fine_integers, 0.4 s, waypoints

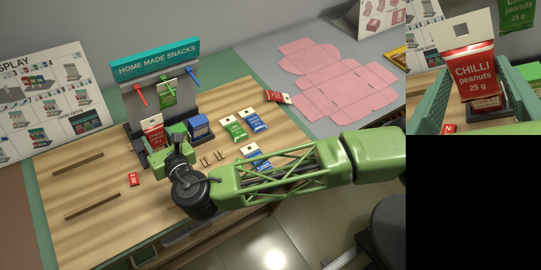R 1256 160 180, 64 -72 -26, -75 -66 0, 59. Base. Camera 1066 561 806, 8 -57 -82, -98 -21 5
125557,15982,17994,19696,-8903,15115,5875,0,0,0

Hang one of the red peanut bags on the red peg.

127062,14165,21362,17371,-7728,17043,5283,6,3,0
